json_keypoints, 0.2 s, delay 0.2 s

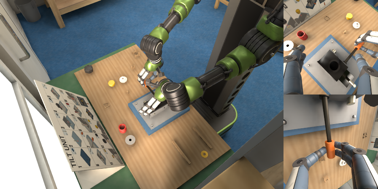R 472 -78 66, 45 -1 -89, 89 0 45, 15, tips 0 -17 144, 12 15 146, -12 15 146. L 536 53 139, 33 -46 -83, -77 -64 5, 126, tips 0 73 146, 12 -72 148, -12 -72 148. Base. Camera 793 457 886, -27 -49 -83, -85 53 -4
{"right": {"points": [418.5, -76.5, 172.8, 456.6, -77.8, 57.7, 487.9, -77.9, 73.4], "thumb": [0.0, -17.3, 144.0], "index": [11.5, 14.5, 145.9], "middle": [-11.5, 15.0, 146.2]}, "left": {"points": [496.4, 108.0, 237.9, 479.5, 6.8, 141.9, 592.0, 99.8, 135.2], "thumb": [0.0, 72.7, 146.2], "index": [11.5, -71.5, 147.8], "middle": [-11.5, -71.7, 147.8]}, "base": [0.0, 0.0, 0.000]}

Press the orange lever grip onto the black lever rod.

{"right": {"points": [419.2, -77.6, 172.0, 463.2, -79.0, 59.8, 482.5, -79.1, 69.5], "thumb": [0.0, -14.8, 143.0], "index": [11.5, 12.6, 145.5], "middle": [-11.5, 12.6, 145.8]}, "left": {"points": [496.5, 107.8, 237.6, 486.7, 12.6, 141.2, 585.0, 93.9, 135.4], "thumb": [0.0, 61.8, 145.2], "index": [11.5, -61.7, 146.1], "middle": [-11.5, -61.7, 146.1]}, "base": [0.1, 0.1, 0.000]}
